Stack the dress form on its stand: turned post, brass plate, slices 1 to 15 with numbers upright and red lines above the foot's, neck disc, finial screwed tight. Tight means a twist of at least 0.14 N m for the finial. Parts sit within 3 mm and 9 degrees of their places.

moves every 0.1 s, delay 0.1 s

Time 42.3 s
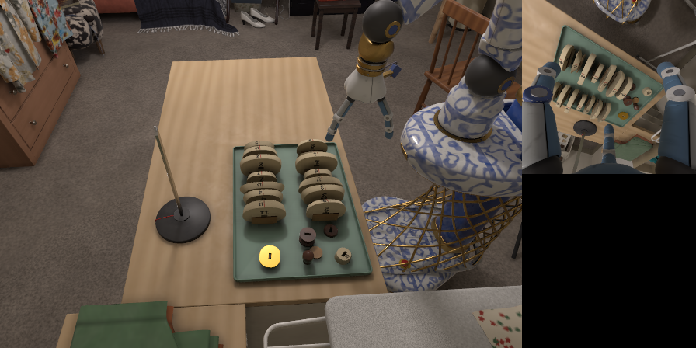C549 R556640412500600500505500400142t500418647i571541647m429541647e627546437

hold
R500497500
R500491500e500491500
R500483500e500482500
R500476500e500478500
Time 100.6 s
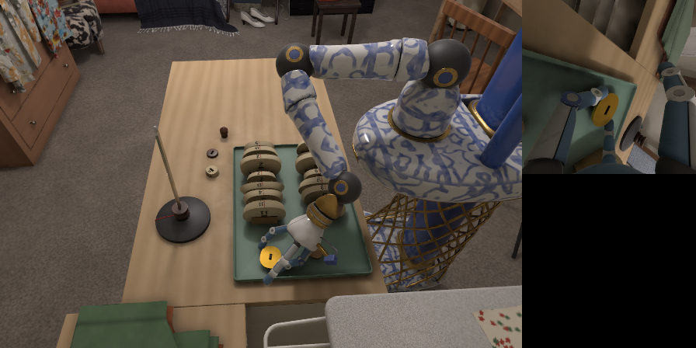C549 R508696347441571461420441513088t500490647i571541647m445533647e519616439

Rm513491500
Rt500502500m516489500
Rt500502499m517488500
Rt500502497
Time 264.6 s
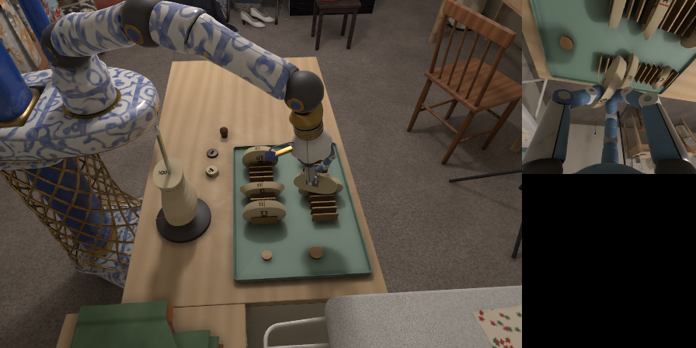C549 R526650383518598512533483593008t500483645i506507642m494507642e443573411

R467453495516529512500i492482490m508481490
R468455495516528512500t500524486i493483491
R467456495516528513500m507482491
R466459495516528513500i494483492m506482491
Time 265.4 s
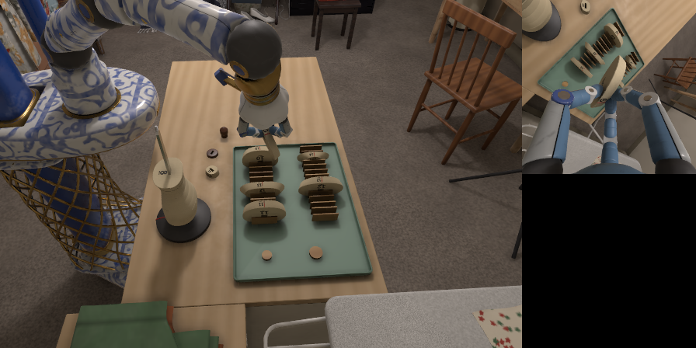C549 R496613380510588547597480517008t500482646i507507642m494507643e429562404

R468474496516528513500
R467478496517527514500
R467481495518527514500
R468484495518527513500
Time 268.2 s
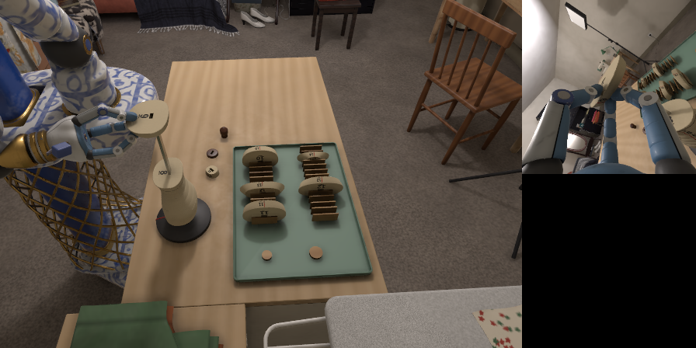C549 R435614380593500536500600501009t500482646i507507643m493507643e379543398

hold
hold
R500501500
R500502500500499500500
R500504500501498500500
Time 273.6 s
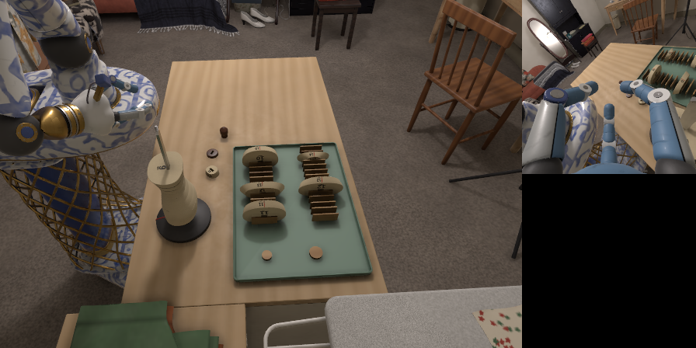C549 R431616408543540581538573444037t500473647i523514647m477514647e387534413

R518484527480471489500
R519488524482471488500
R521493523483470487500
R522498521484470487500
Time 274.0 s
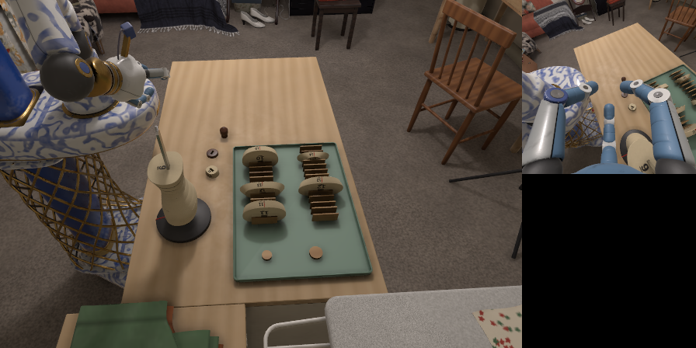C549 R440611420512561579577544454037t500473647i523514647m477514647e390530425

R524502518485470487500
R525506516486470487500
R526510515487469486500
R527514514487469486500e512504498
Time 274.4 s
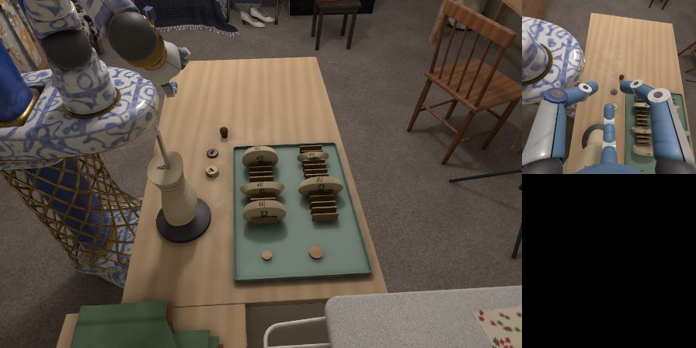C549 R449614426493574567596522485037t500473647i523514647m477514647e396530428

R528518512488469486500
R529521510489469486500
R530524509489468486500
R530527508489468486500
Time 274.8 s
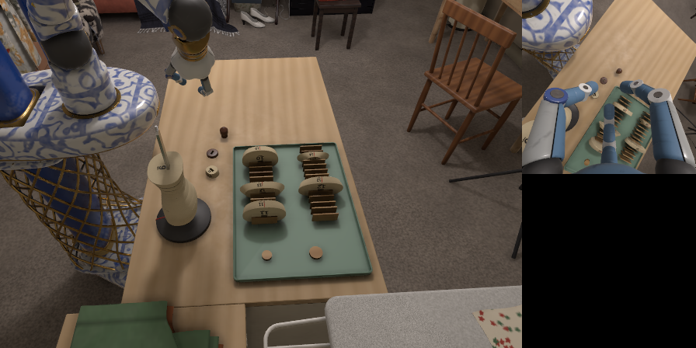C549 R463625430481588544593502536037t500473647i523514647m477514647e404533425

R531529507490468486500
R532531506491467487500
R532533504491467487500
R532536504491467487500
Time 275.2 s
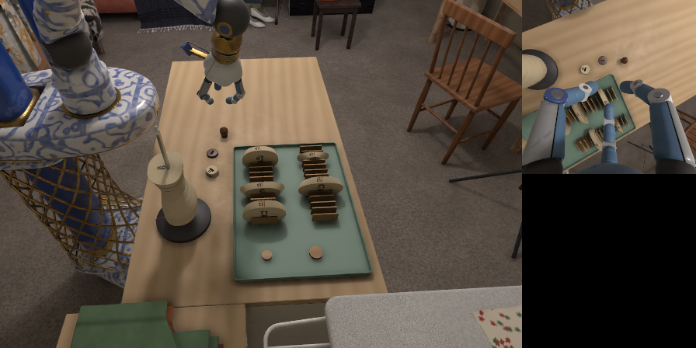C549 R477640432481596523563494577037t500473647i523514647m477514647e416539423

R531537503492468487500
R532538502492467487500
R531539501492467487500
R529539501492469488500
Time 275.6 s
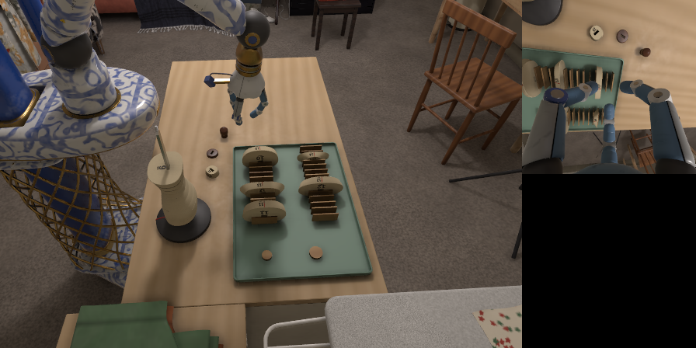C549 R489654432490599508522495597037t500473647i523514647m477514647e427547422

R523538500494476490500
R515534499496485493500
R507526499498492496500
R501516499
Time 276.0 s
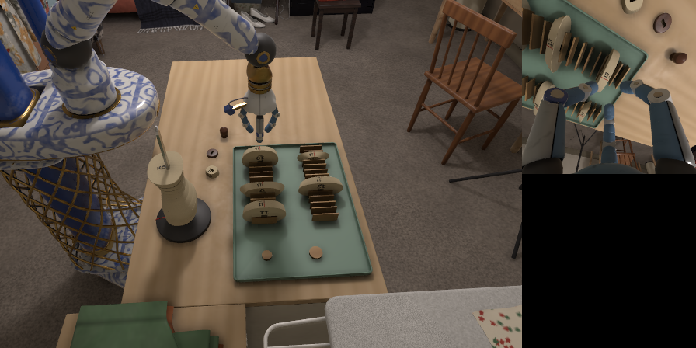C549 R497669433499600501495499600037t500473647i523514647m477514647e435555422

R499508499
hold
hold
hold
R499500499
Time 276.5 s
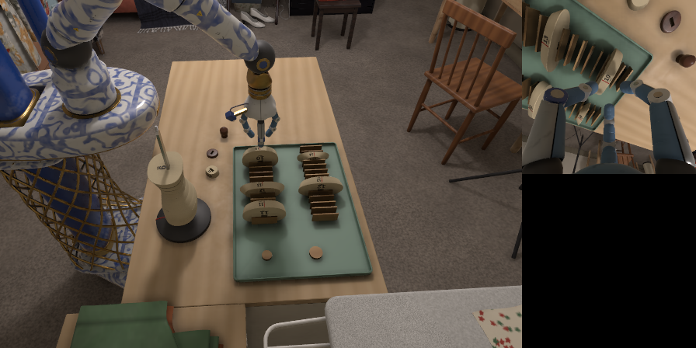C549 R497671433500600500495500600037t500473647i523514647m477514647e436555422

hold
R499500499
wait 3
R500504499
R500508499
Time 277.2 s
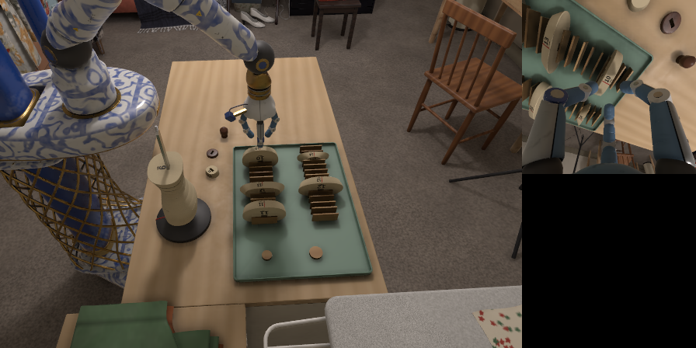C549 R497671432500600500495500600037t500473647i523514647m477514647e436556422

R500513500
R500516501
R500516501
R500514500
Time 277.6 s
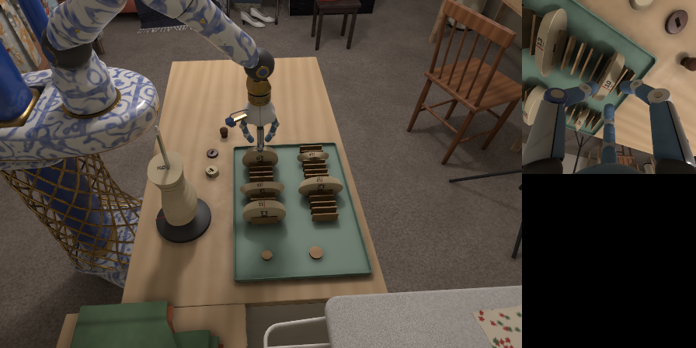C549 R497677432499600500495500600037t500473647i523514647m477514647e439559422

R499510500
R500506500
R500503500
hold
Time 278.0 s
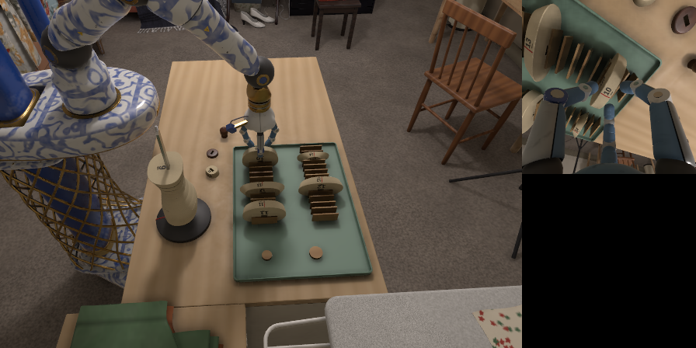C549 R497681432500600500495500600037t500473647i523514647m477514647e440561422

hold
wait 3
R501499501
hold
hold
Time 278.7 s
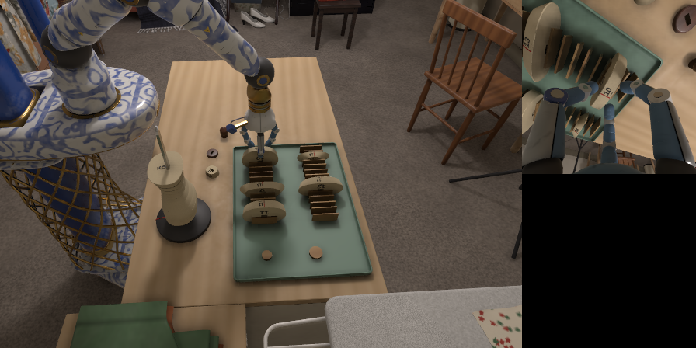C549 R497681432500600500495500600037t500473647i523514647m477514647e440561422

hold
Rt500506500i495497500m505497500
Rt500511500m509494500
Rt500505500i495497500m504497500
Rt500505500i494497500m505497500
Rt500506497i492495496m508495496
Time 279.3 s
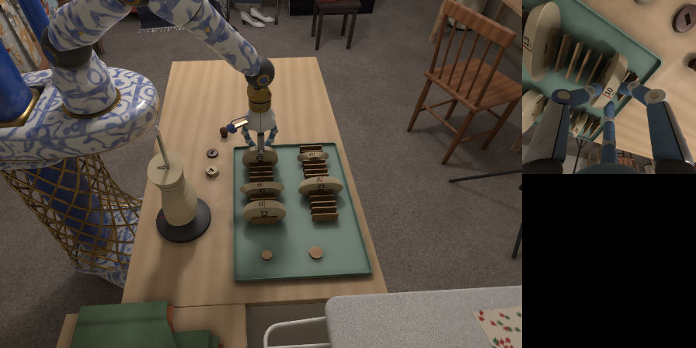C549 R497681432500600500495500600026t500480647i519511647m482511647e440561422

Rt500519491i479487487m522487487
Rt500528483i469481476m532481475
Ri473482479m527481478
R500497500t500527484i482484485m518483485
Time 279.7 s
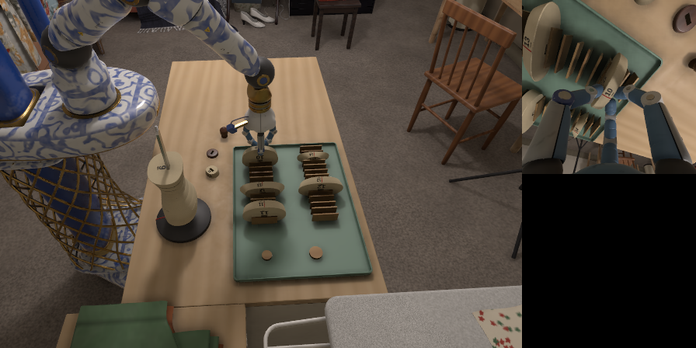C549 R497681432500600500495500600009t500483646i507508642m494508642e440561422

R500493500t500524486i486484487m514483487
R499485501501502500500t500523487i487484489m513483488
R497476501501504501500i488484489m512482488
R492471501501510504500i489484490m511482489
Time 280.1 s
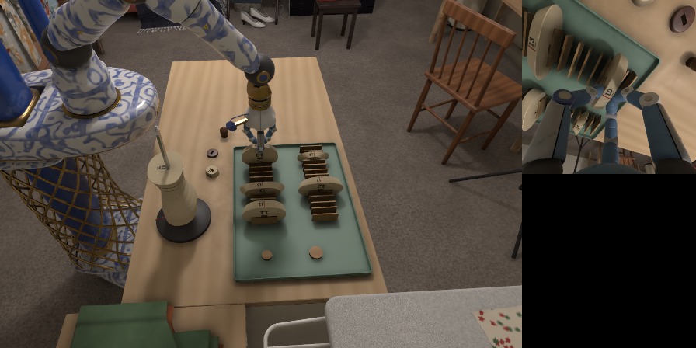C549 R497676432500600501497499600009t500483646i507508643m494508642e438557422

R487472501503518508500i489484490m510482490e489488498
R483475501504525510500t500522488i490484491m509483491e490492496
R480478500504530512500i492484491m508483491e491493498
R478479501505531513500i493485492m507483491
